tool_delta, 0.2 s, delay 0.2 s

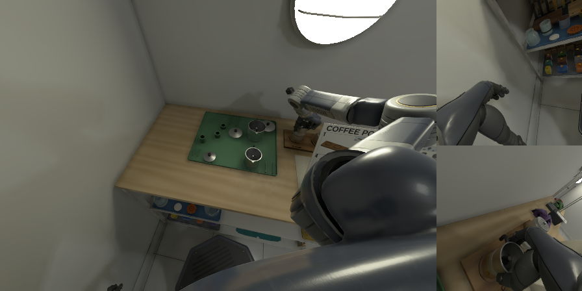R 416 566 537, 1 100 0, 97 -1 25, 47, tips 15 13 124, 23 75 125, 7 74 125, -10 43 56, -22 42 51. L -376 856 -126, 0 100 0, 50 0 -87, 96, tips 15 12 123, 21 -106 124, 4 -106 125, -13 -107 122, -28 -104 102. Base. Camera 1458, 0 80 60, 100 0 0

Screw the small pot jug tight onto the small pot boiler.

R500500506500501484485t505545486i497477494m499478491r500500500l500500500 L500500500500500500500 B500500500
